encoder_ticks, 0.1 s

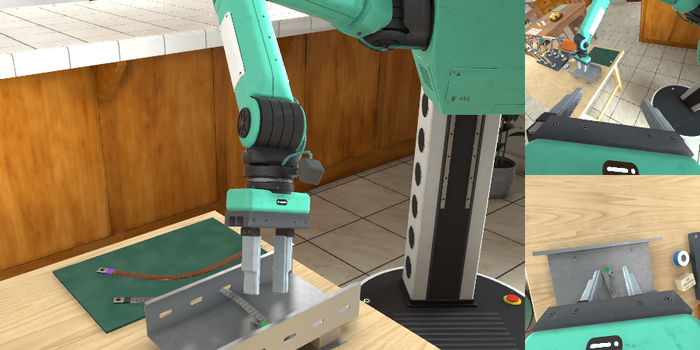R joints -56 131 25 84 -75 32 162, 718 -504 84, 46 -4 -89, 58 -74 34, 40. L joints 82 21 -45 83 -67 89 -61, 596 -4 401, -20 -78 -59, -82 46 -34, 110. Torso joints 530. Camera 1401 -509 526, -92 0 -39, 0 100 0
1410,3536,2330,2999,1193,2414,3895,40,2987,2285,1537,2997,1284,3065,1358,110,530

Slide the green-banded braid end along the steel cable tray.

1511,3540,2260,3095,1006,2385,3996,40,2987,2284,1536,2995,1284,3066,1357,110,530
